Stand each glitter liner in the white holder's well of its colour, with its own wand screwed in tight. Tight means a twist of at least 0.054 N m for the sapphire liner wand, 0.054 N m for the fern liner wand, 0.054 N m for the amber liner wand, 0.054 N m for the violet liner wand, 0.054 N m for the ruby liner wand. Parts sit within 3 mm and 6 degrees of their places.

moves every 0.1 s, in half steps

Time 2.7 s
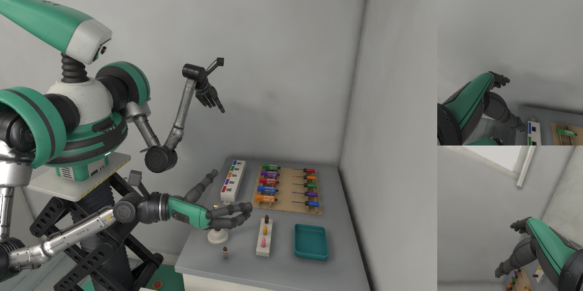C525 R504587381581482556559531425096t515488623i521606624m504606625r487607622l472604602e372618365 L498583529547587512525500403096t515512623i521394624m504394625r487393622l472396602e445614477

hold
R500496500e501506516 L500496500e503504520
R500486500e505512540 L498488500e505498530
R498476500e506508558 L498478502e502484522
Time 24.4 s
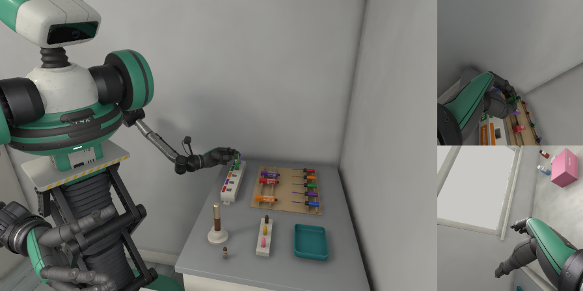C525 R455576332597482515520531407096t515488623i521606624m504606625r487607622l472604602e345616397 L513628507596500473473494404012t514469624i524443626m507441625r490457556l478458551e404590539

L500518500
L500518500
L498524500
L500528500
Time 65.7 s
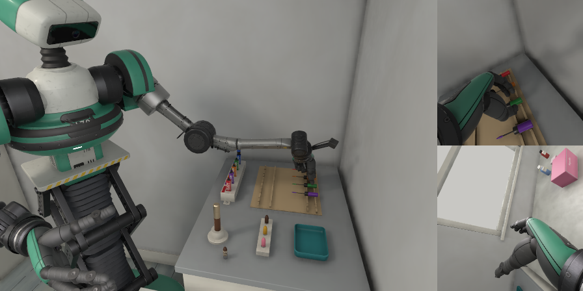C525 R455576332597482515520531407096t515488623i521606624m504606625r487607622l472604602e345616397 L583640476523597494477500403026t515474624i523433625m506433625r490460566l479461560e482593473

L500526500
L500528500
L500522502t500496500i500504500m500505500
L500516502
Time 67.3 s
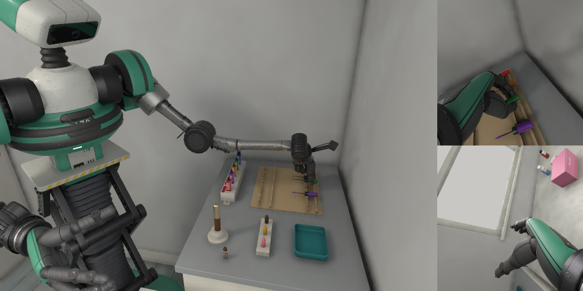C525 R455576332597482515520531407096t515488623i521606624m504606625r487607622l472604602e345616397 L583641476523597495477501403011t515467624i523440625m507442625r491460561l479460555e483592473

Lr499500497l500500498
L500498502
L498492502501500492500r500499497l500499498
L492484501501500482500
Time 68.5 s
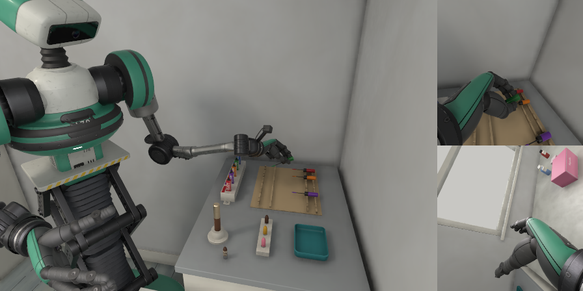C525 R455576332597482515520531407096t515488623i521606624m504606625r487607622l472604602e345616397 L559622487578562491476516404010t515467624i523441625m506442625r490458556l478458551e440615502

L385456548491510449500e370464626
L385458550489510449500e377440621
L385466550485510448500e385422611
L389472550483510446500e406408602
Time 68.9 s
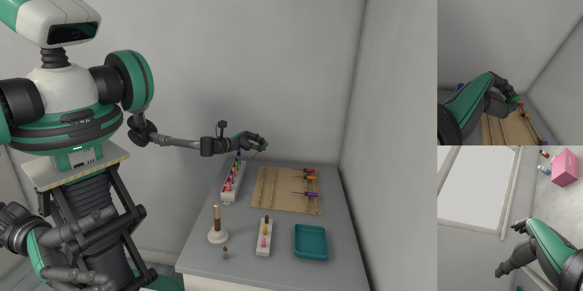C525 R455576332597482515520531407096t515488623i521606624m504606625r487607622l472604602e345616397 L537612496594530482476518405010t515467624i523441625m506442625r489457556l478458551e415605527

L398482546481508447500e423420568
L413490539479508449500e442440539
L434500530480506455500e470462524
L451508521483506458500e492482514
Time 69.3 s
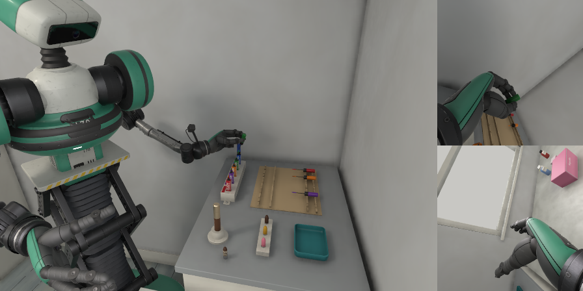C525 R455576332597482515520531407096t515488623i521606624m504606625r487607622l472604602e345616397 L519608504597494475476513404010t515467624i523441625m506442625r489457556l478458551e403591537

L470512513486504466500e504500501
L481516509487502472500e509512492
L490516504490502479500t500488496i499506498m500507497
L494516503493500485500t500490497i500505498m500505498
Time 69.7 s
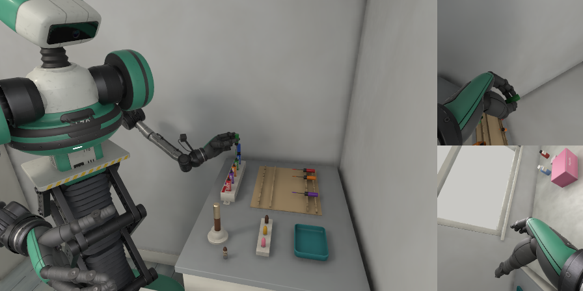C525 R455576332597482515520531407096t515488623i521606624m504606625r487607622l472604602e345616397 L514610506592472474476509403010t515467624i523441625m506442625r489457556l478458551e405592537

L498510500497500492500
hold
hold
hold
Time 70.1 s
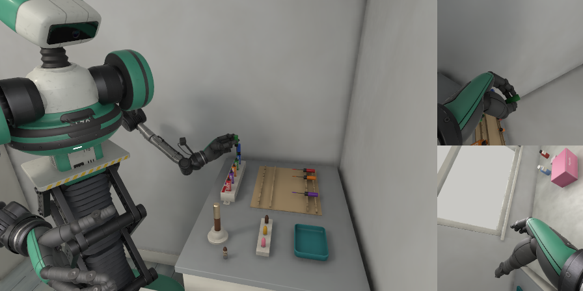C525 R455576332597482515520531407096t515488623i521606624m504606625r487607622l472604602e345616397 L514611507591468475476508403011t515467624i524441625m507442625r489457556l478458551e406594536

L500498500495500505500
L500498500491500506500
L500502500493500505500
L500508500
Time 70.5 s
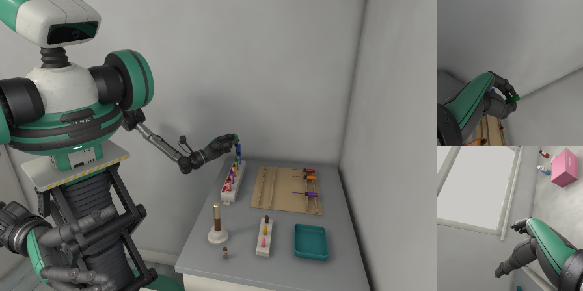C525 R455576332597482515520531407096t515488623i521606624m504606625r487607622l472604602e345616397 L514611507592470476476503403011t515467624i524441625m507442625r489457556l478458551e405593536

L500514500
L500516500
L500512500
L500504500
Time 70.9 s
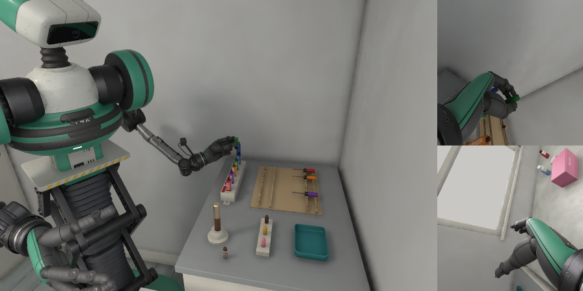C525 R455576332597482515520531407096t515488623i521606624m504606625r487607622l472604602e345616397 L514614507592470476476503403011t515467624i524441625m507442625r489457556l478458551e405594535

hold
hold
L500510500
L500524500498500500500
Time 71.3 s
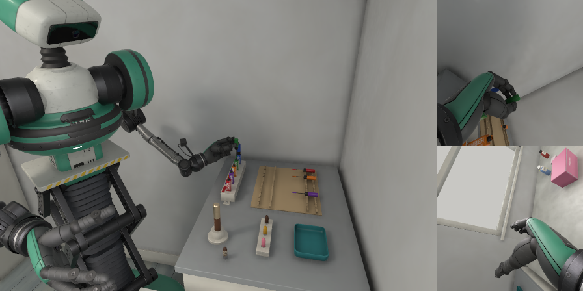C525 R455576332597482515520531407096t515488623i521606624m504606625r487607622l472604602e345616397 L514615507592470476476503403011t515467624i524441625m507442625r489457556l478458551e405594535

L500538500
L500542500
L500536500t502490497m499506497
L500522500
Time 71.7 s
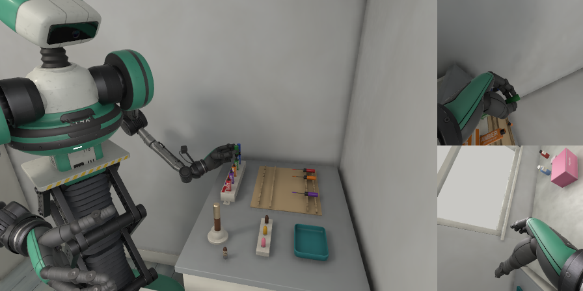C525 R455576332597482515520531407096t515488623i521606624m504606625r487607622l472604602e345616397 L514622507592470476476502403011t515467624i524441625m506442625r489457556l478458551e407597533

L500512500
L500504500
hold
hold
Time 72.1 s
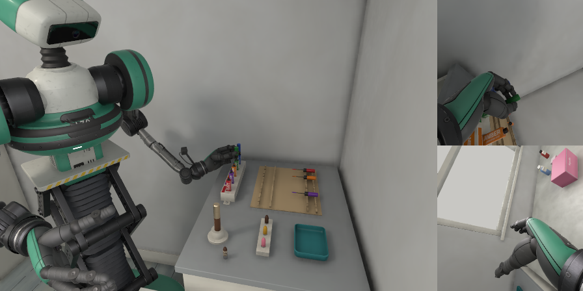C525 R455576332597482515520531407096t515488623i521606624m504606625r487607622l472604602e345616397 L514623507592470476476502403011t515467624i524441625m506442625r489457556l478458551e407598532

hold
L500502500502500498500
L500506500504500497500
L500508500
L500508502
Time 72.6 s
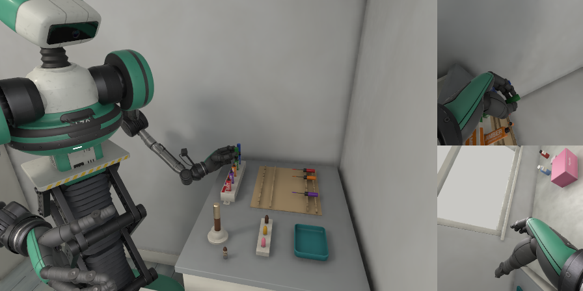C525 R455576332597482515520531407096t515488623i521606624m504606625r487607622l472604602e345616397 L514624507592469476476504403011t515467624i524441625m506442625r489457556l478458551e408599532

L500506502500500498500
L500502500
hold
hold
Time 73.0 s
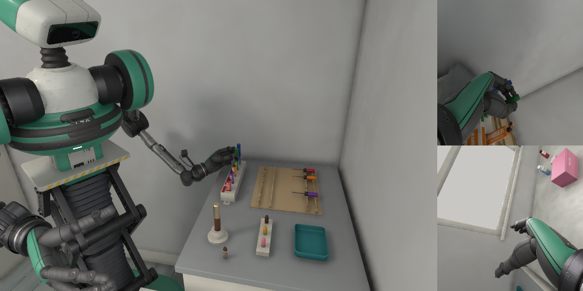C525 R455576332597482515520531407096t515488623i521606624m504606625r487607622l472604602e345616397 L514625507592468476476504403011t515467624i524441625m506442625r489457556l478458551e409599531

hold
L500502500
L500504500t500492498i499504499m500504499
L500504500t500497500i500501500m500501500
L500502500500498500500t500501500i500499500m500499500
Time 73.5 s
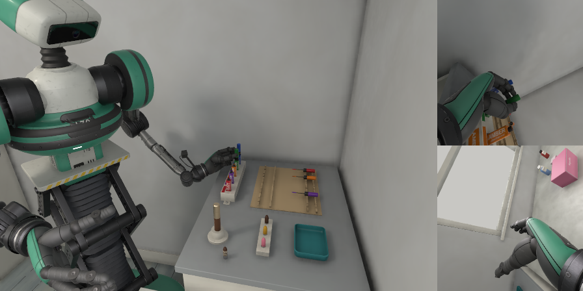C525 R455576332597482515520531407096t515488623i521606624m504606625r487607622l472604602e345616397 L514626507592468476476504403012t515468624i524440625m506441626r489457556l478458551e409599531

Lt500501500i500499500
L500496500500500502500t500502499i500498499m500498499
L500478500503498508500t500502500i500497500m500498500e492488512
L500456500509492515500t500503500i500496500m500497500e480480516
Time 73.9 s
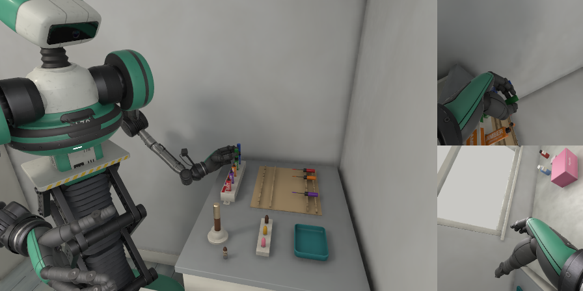C525 R455576332597482515520531407096t515488623i521606624m504606625r487607622l472604602e345616397 L514623507593472477478505403017t515470624i524438625m506439625r489457556l478458551e408599532

L498442498512486522500m500495500r500501502l500501501e482472525
L499436496513482528500t500501500i500498500r501503503l500500503e483474521
L509436494514478536500r500502506l500501504e492486510
L525440490513474542500i500499500r500501504l501503504e503508491
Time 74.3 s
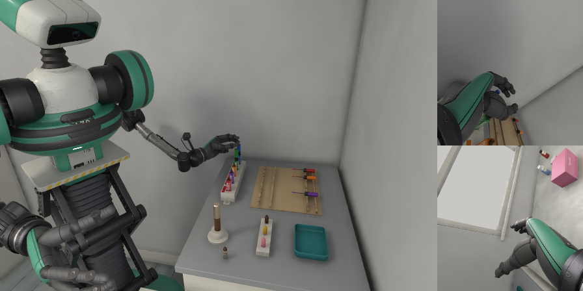C525 R455576332597482515520531407096t515488623i521606624m504606625r487607622l472604602e345617397 L515612507599495489489510401022t515472624i524435625m506435625r490460560l478459554e404594536

L548454484513474549500r500500503l501502505e531538470
L574468479511474551500t500502500i499498500m500498500r500500502e564564450
L597486473507478554500r500500502e602576434
L615500470505482554500r500500502l500500502e631572424
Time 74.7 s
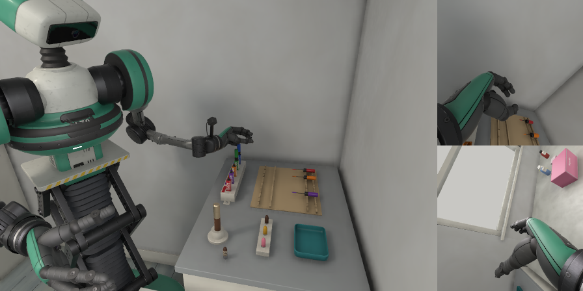C525 R455576332597482515520531407096t515488623i521606624m504606625r487607622l472604602e345616397 L530608503595531506502515401025t515473624i523433625m506433625r490460563l478461558e416605527

L623514471501488553500r500500502e643552422
L623524471499492551500r500500502e643530424
L621530473496498549500r500500502l501500500e636508430
L620538475496502547500e628492433
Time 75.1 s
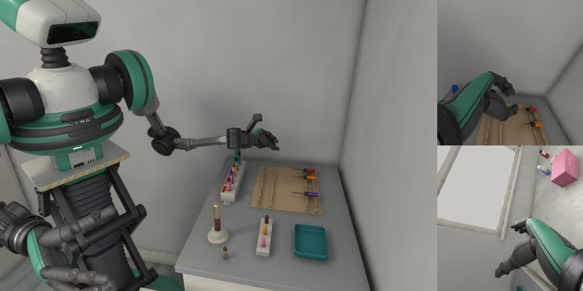C525 R455576332597482515519531407096t515488623i521606624m504606625r487607622l472604602e345616397 L555615497578561510501515401026t515474624i523433625m506433625r490460566l479461560e445612511

L616544478494504548500e614486419
L614548478494508548500e603478403
L604554480492512550500e591468395
L592556482494516548500e586454402
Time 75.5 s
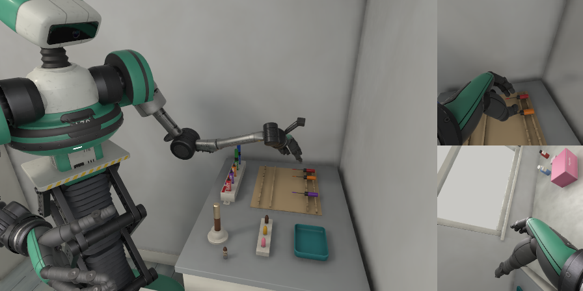C525 R455576332597482514519531407096t515488623i521606624m504606625r487607622l472604602e345616397 L576626492554584503491509401026t515474624i523433625m506433625r490460566l479461559e466607492

L570554484495518543500e574448424
L553546489496516537500e564446446
L535538494497514531500e550452463
L522534496498512525500
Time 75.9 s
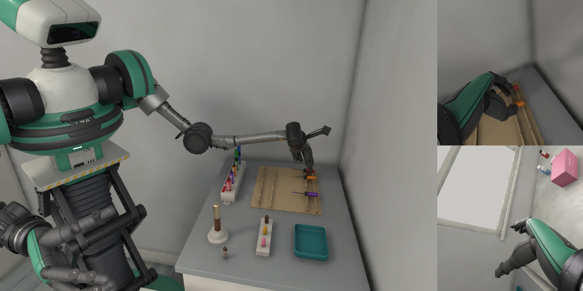C525 R455576332597482515519531407096t515488623i521606624m504606625r487607622l472604602e345616397 L586635490530595496480502402026t515474624i523433625m506433625r490460566l479461559e480596480

L512530500499510518500
L506524501500506512500
L502514502
hold
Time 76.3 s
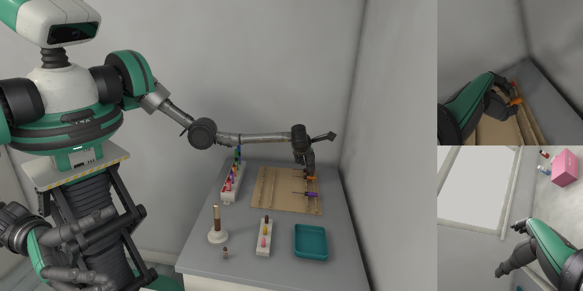C525 R455576332597482515520531407096t515488623i521606624m504606625r487607622l472604602e345616397 L587640490523597494476500403026t515474624i523433625m506433625r490460566l479461559e484592479

hold
hold
L500512500
L500522502
L498528502
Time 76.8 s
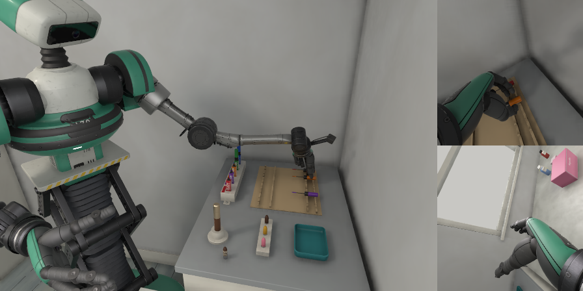C525 R455576332597482515520531407096t515488623i521606624m504606625r487607622l472604602e345616397 L587642490523597495476500403026t515474624i523433625m506433625r490460566l479461559e485592479

L498526502t500498500i500501500m500502500
L498522500t500496500i500504500m500504500
L500512500m500504500
L500506500t500497500i500504500m500505500
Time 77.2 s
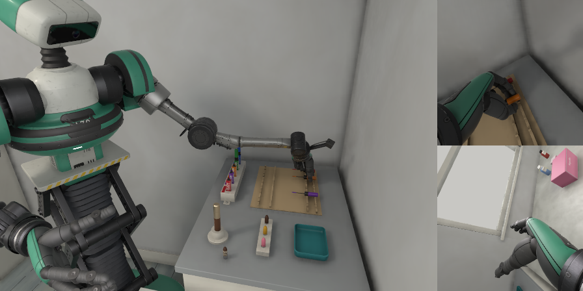C525 R455576332597482515520531407096t515488623i521606624m504606625r487607622l472604602e345616397 L587646490523597495476500403019t515470624i523437625m506436625r490460566l479461559e485591479

Lt500497500i500504500m500505500
Li500504500m500505500
Lt500497500i500499500m500499500
L500494498t500497500
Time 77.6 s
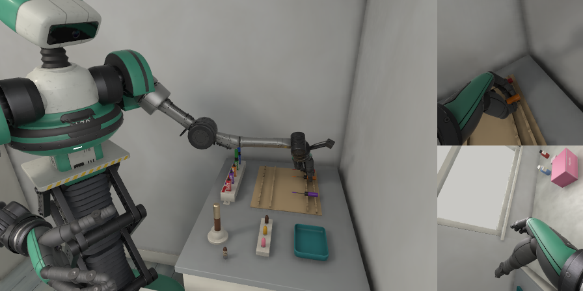C525 R455576332597482515520531407096t515488623i521606624m504606625r487607622l472604602e345616397 L587646490523597495476500403015t515468624i523438625m506438626r490460566l479461559e485591479

L500486498t500498500i500502500m500503499
L500474500t500494498i500505499m500506498r500500498l500500499
L500468502t500494498i500506499m500507498r500500497l500500497
L500478500t501491497i499505498
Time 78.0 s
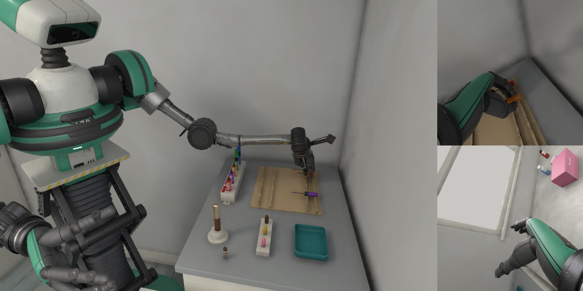C525 R455576332597482515520531407096t515488623i521606624m504606625r487607622l472604602e345616397 L587641490523597495476500403012t515467624i524440625m506441625r490460564l479461558e484592479

L500490500t501490497i499505499m500505499r500500497
Lt501489496m500505498r500500497l501499498
Lt501489497m500506498l501499498
Li499506498r500500497l501499498
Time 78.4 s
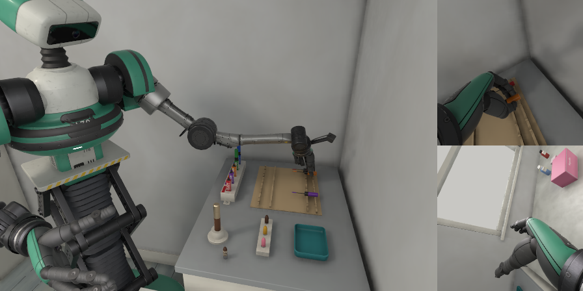C525 R455576332597482515520531407096t515488623i521606624m504606625r487607622l472604602e345616397 L587641490523597495476500403011t516466624i524440626m507440626r490460561l479460555e484592479

L498496500501498496500l500500498
L494488499502496486500r500499497l500500498
L486480498502494475500
L474470501502494465500r500499498l500499498
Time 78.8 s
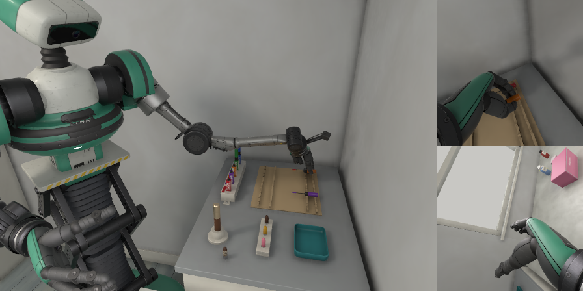C525 R455576332597482515520531407096t515488623i521606624m504606625r487607622l472604602e345616397 L585638490535594496479504402011t516466624i523440625m507441626r490459558l479460553e480596479

L454458502503492457500t501488496m499507497r500499498
L429448502503492449500t501486496i499507498
L405440504503494445500t501484494m499508496r500499499l500499499e375572552
L390436507503496445500i499508497r499498499e371556585
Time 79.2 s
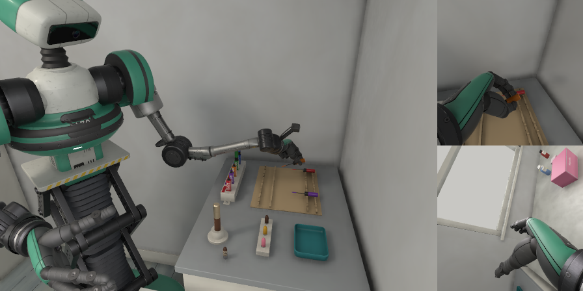C525 R455576332597482515520531407096t515488623i521606624m504606625r487607622l472604602e345616397 L571626491565576500486512402010t516466624i524440626m506441625r490458556l478458551e459611484

L383438506501498445500t501485495e374534607
L381444506499502447500e382512614
L379450505497506450500e387490621
L377452505497508450500e391472618
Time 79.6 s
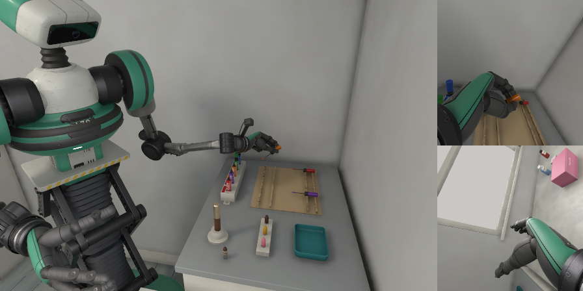C525 R455576332597482515520531407096t515488623i521606624m504606625r487607622l472604602e345616397 L548614492588548498489515402010t515466624i524440625m506441625r490457556l478458551e435615507

L377458505493510448500e389454609
L375466507489512447500e389440598
L382478508487514447500e406428591
L394490506485516448500e426430574
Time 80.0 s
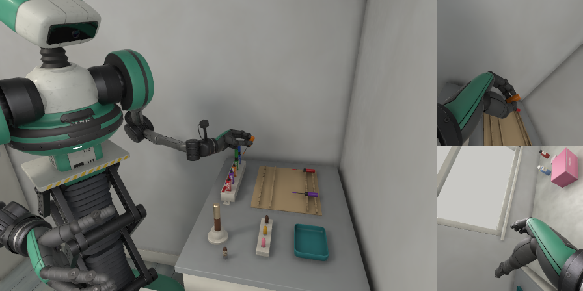C525 R455576332597482515520531407096t515488623i521606624m504606625r487607622l472604602e345616397 L524606493598514488486512402010t515466624i524440625m506441625r490457556l478458551e414603528

L416502505484516452500e446444550
L438512503483516458500e466464528
L458520501484514464500e486480515
L474524501487510470500e494496501
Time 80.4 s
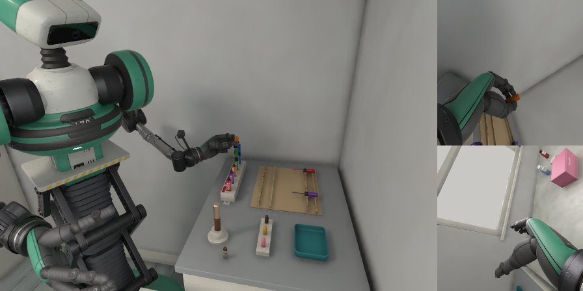C525 R455576332597482515520531407096t515488623i521606624m504606625r487607622l472604602e345617397 L512607494596484478478505402010t515466624i524441625m506441625r490457556l478458551e406595535

L486524500490508477500t501490497i499505499m500505498e496506490
L492526501491506485500
L496518501494504491500
L498508500
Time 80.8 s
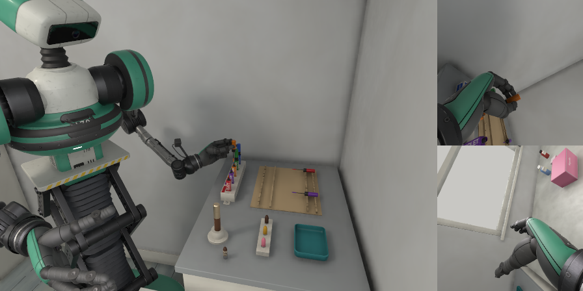C525 R455576332597482515520531407096t515488623i521606624m504606625r487607622l472604602e345616397 L510611494593473476475502403011t516466624i524440626m506441625r490457556l478458551e406596534

L500502500
hold
hold
L500504500499500496500
L500510500499500492500
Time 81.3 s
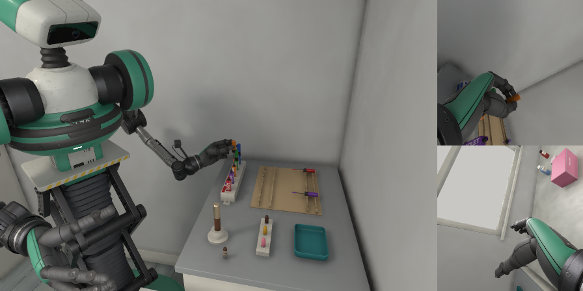C525 R455576332597482515520531407096t515488623i521606624m504606625r487607622l472604602e345616397 L510611494593472476475503403011t516466624i524440626m506441625r490457556l478458551e406597533

L500516500
L500516500
L500510500
hold
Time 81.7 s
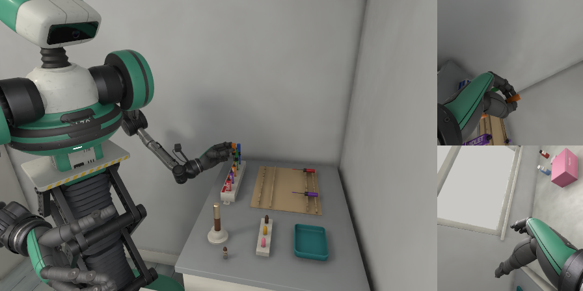C525 R455576332597482515520531407096t515488623i521606624m504606625r487607622l472604602e345616397 L510614494592470476475503403011t516466624i524440626m506441625r490457556l478458551e408598532

hold
hold
L500512500
L500524502
L500538500
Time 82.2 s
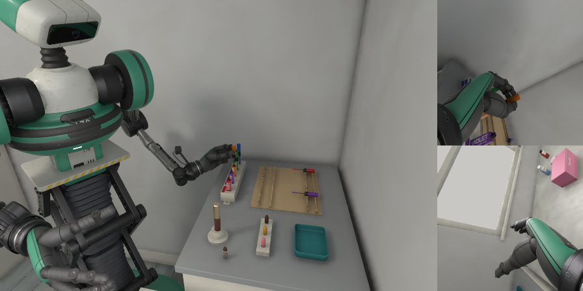C525 R455576332597482515520531407096t515488623i521606624m504606625r487607622l472604602e345616397 L510617494592470476475503403011t516466624i524440626m506441625r490457556l478458551e408599532

L500542500
L500536500498498500500
L500524500
L500512500500500500500
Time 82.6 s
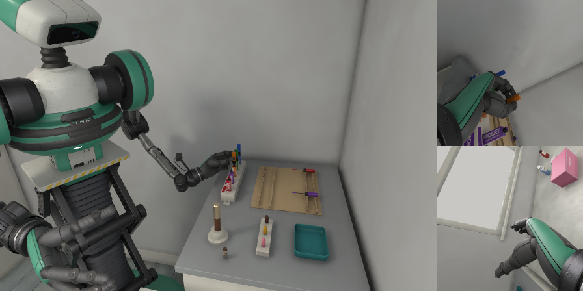C525 R455576332597482515520531407096t515488623i521606624m504606625r487607622l472604602e345616397 L510624494592470477476502403011t516466624i524440626m506441625r490457556l478458551e409601529

hold
hold
L500500500
L500504500
L500506500
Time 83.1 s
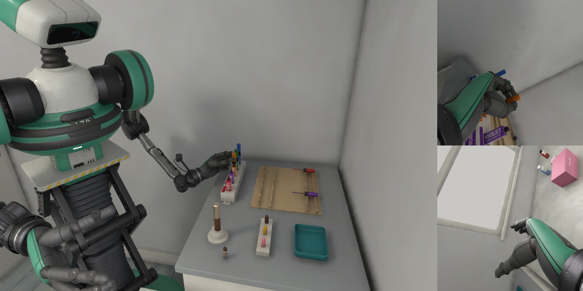C525 R455576332597482515520531407096t515488623i521606624m504606625r487607622l472604602e345616397 L510624494592470476476503403011t516466624i524440626m506441625r490457556l478458551e410601529

L500508500
hold
hold
hold
L500502500
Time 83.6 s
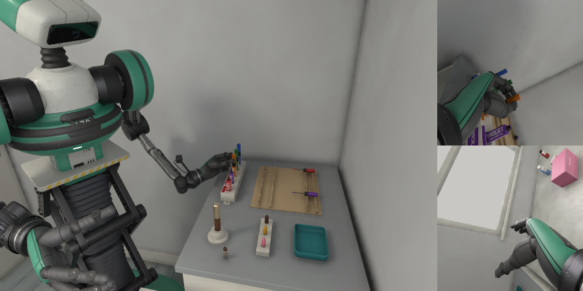C525 R455576332597482515520531407096t515488623i521606624m504606625r487607622l472604602e345616397 L510625494592470476476503403011t516466624i524440626m506441625r490457556l478458551e410602528

L500504500t501492498i499505498m500504498
L500504500t500497499i500502499m500501499
L500502500500498500500t500501500i500499500m500499500
Lt500501500i500498500m500499500
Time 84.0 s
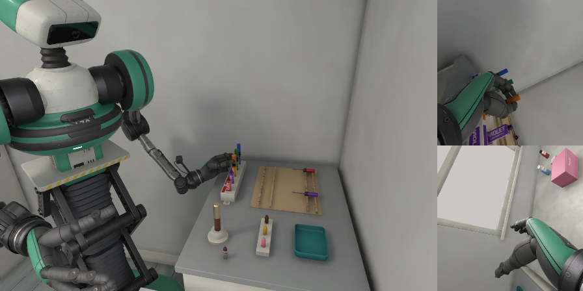C525 R455576332597482515520531407096t515488623i521606624m504606625r487607622l472604602e345616397 L510626494592470477476503403013t516467624i524440625m507440625r490457556l478458551e410602528

L500496500500500502500t500502500i500498500m500498500
L500476500502498510500t500502500i500497500m500497500
L500450500503496518500t500504500i500496500m500496500e479476522
L498432498507492529500t500503500i500496500m500496500r500501502l500501501e484464537
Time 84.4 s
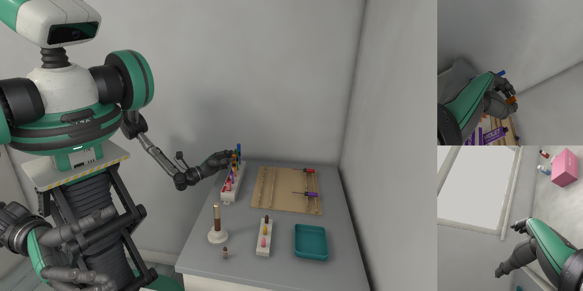C525 R455576332597482515520531407096t515488623i521606624m504606625r487607622l472604602e345616397 L510622494595476478478502402018t515470624i524436626m507437625r490457556l478458551e408600530

L501428496509490539500r500502506l501502505e488466535
L520432488508488547500i500499500r500501505l500501503e491490508
L543442480507486554500t500502500i500499500m500498500r500501503l501502506e508524476
L573460465508488557500i500499500r500502504e550560447
